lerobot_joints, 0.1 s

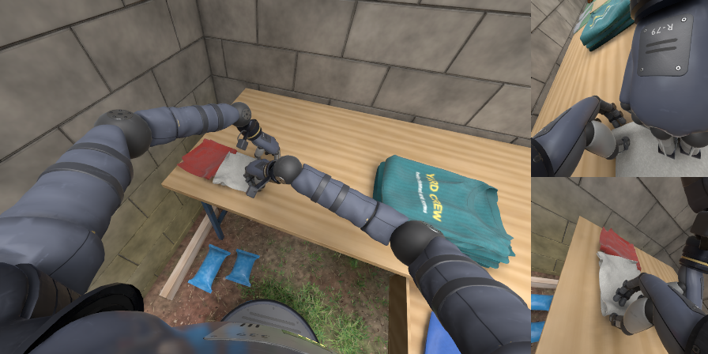R joints 51 8 -73 85 37 -54 20, 520 137 817, 6 8 -99, 60 79 10, 20, tips 15 30 124, 23 65 125, 7 64 126, -10 40 66, -22 39 60. L joints 80 26 -103 59 117 -51 -58, 623 121 818, -2 12 -99, -19 98 12, 22, tips 15 -28 124, 24 -65 125, 6 -65 125, -10 -40 66, -21 -39 60. Torso joints 686. Base. Head 12 52. Camera 124 16 1390, 60 13 -79, 21 -98 0
{"right_j1.pos": 51.0, "right_j2.pos": 8.3, "right_j3.pos": -72.5, "right_j4.pos": 85.1, "right_j5.pos": 37.2, "right_j6.pos": -54.2, "right_j7.pos": 19.6, "right_grip.pos": 20, "right_thumb_x.pos": 14.9, "right_thumb_y.pos": 29.9, "right_thumb_z.pos": 124.4, "right_index_x.pos": 23.4, "right_index_y.pos": 65.0, "right_index_z.pos": 125.1, "right_middle_x.pos": 6.6, "right_middle_y.pos": 63.8, "right_middle_z.pos": 125.5, "right_ring_x.pos": -10.1, "right_ring_y.pos": 40.4, "right_ring_z.pos": 66.1, "right_little_x.pos": -21.7, "right_little_y.pos": 39.3, "right_little_z.pos": 60.0, "left_j1.pos": 79.7, "left_j2.pos": 25.9, "left_j3.pos": -102.7, "left_j4.pos": 59.5, "left_j5.pos": 117.5, "left_j6.pos": -51.2, "left_j7.pos": -58.3, "left_grip.pos": 23, "left_thumb_x.pos": 15.3, "left_thumb_y.pos": -28.2, "left_thumb_z.pos": 124.2, "left_index_x.pos": 23.7, "left_index_y.pos": -65.4, "left_index_z.pos": 125.2, "left_middle_x.pos": 6.5, "left_middle_y.pos": -64.5, "left_middle_z.pos": 125.1, "left_ring_x.pos": -9.6, "left_ring_y.pos": -40.4, "left_ring_z.pos": 65.9, "left_little_x.pos": -21.4, "left_little_y.pos": -39.1, "left_little_z.pos": 59.5, "t1.pos": 686.0, "forward.pos": 0.0, "left.pos": 0.0, "turn_left.pos": 0.0, "pan.pos": 12.0, "tilt.pos": 51.9}

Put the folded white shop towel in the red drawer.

{"right_j1.pos": 51.2, "right_j2.pos": 7.8, "right_j3.pos": -72.5, "right_j4.pos": 84.4, "right_j5.pos": 37.3, "right_j6.pos": -54.1, "right_j7.pos": 19.5, "right_grip.pos": 12, "right_thumb_x.pos": 14.9, "right_thumb_y.pos": 34.0, "right_thumb_z.pos": 124.4, "right_index_x.pos": 23.4, "right_index_y.pos": 61.1, "right_index_z.pos": 125.1, "right_middle_x.pos": 6.6, "right_middle_y.pos": 57.9, "right_middle_z.pos": 125.6, "right_ring_x.pos": -10.2, "right_ring_y.pos": 40.4, "right_ring_z.pos": 65.8, "right_little_x.pos": -21.5, "right_little_y.pos": 39.2, "right_little_z.pos": 59.3, "left_j1.pos": 79.6, "left_j2.pos": 26.3, "left_j3.pos": -102.6, "left_j4.pos": 59.7, "left_j5.pos": 117.5, "left_j6.pos": -51.3, "left_j7.pos": -58.5, "left_grip.pos": 14, "left_thumb_x.pos": 15.3, "left_thumb_y.pos": -31.9, "left_thumb_z.pos": 124.2, "left_index_x.pos": 23.7, "left_index_y.pos": -60.4, "left_index_z.pos": 125.2, "left_middle_x.pos": 6.5, "left_middle_y.pos": -59.5, "left_middle_z.pos": 125.1, "left_ring_x.pos": -9.6, "left_ring_y.pos": -40.5, "left_ring_z.pos": 65.6, "left_little_x.pos": -20.9, "left_little_y.pos": -38.9, "left_little_z.pos": 59.2, "t1.pos": 686.0, "forward.pos": 0.0, "left.pos": 0.0, "turn_left.pos": 0.0, "pan.pos": 12.1, "tilt.pos": 51.9}
